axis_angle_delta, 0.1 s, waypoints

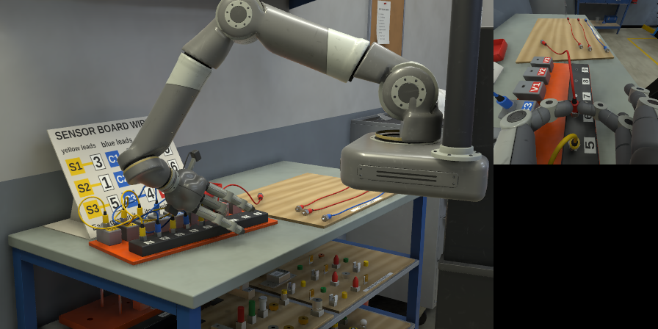R 526 -36 66, -32 -77 -55, -92 39 0, 6, tips 0 -17 157, 30 95 176, 0 12 161, -30 94 176. Base. Camera -159 1385 506, 38 -90 -20, -92 -39 1

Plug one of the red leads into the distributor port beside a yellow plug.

position: 0.3 1.0 -0.4; rotation: 0.94 -0.29 0.17 0.6; gripper: 0.0; thumb: 0.0 0.8 -0.4; index: 0.0 0.0 0.0; middle: 0.0 -1.6 -1.0; ring: 0.0 0.0 0.0
base: 0.0 0.0 0.0
